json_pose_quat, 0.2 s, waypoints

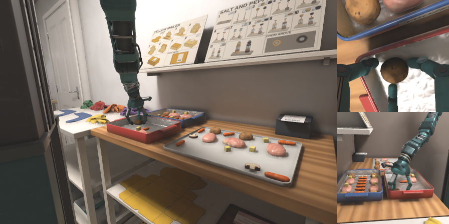R 282 593 27, 10 16 -98, -45 -87 -19, 60, tips 0 -38 153, 33 19 152, -33 19 152. Base. Camera -15 -389 270, 45 87 -19, 88 -46 -5
{"arm": {"position": [0.282, 0.593, 0.027], "rotation": [0.090, -0.967, 0.236, -0.028], "gripper": 0.060, "thumb": [0.000, -0.038, 0.153], "index": [0.033, 0.019, 0.152], "middle": [-0.033, 0.019, 0.152]}, "base": [0.000, 0.000, 0.000]}

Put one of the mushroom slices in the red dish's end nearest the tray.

{"arm": {"position": [0.284, 0.587, 0.070], "rotation": [0.091, -0.967, 0.237, -0.028], "gripper": 0.056, "thumb": [0.000, -0.035, 0.153], "index": [0.031, 0.018, 0.152], "middle": [-0.031, 0.018, 0.152]}, "base": [0.001, 0.000, 0.000]}
